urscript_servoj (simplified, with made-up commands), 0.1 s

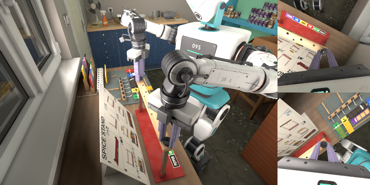R joints 116 33 -97 102 113 -93 -41, 423 -125 256, 0 0 -100, -95 -32 0, 27. L joints 102 27 -85 55 93 -105 38, 592 240 258, 0 -1 -100, -16 99 -1, 28. Torso joints 352. Base. Camera 826 418 664, -47 -65 -60, -80 60 -3
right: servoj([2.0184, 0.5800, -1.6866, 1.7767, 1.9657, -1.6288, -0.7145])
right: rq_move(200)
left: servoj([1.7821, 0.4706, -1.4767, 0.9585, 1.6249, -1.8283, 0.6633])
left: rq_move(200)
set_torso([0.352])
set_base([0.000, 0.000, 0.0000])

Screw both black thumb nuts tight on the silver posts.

right: servoj([2.0591, 0.5780, -1.7422, 1.7791, 1.9934, -1.5911, -0.2424])
right: rq_move(255)
left: servoj([1.7837, 0.4638, -1.4862, 0.9497, 1.6269, -1.8298, 0.1667])
left: rq_move(255)
set_torso([0.353])
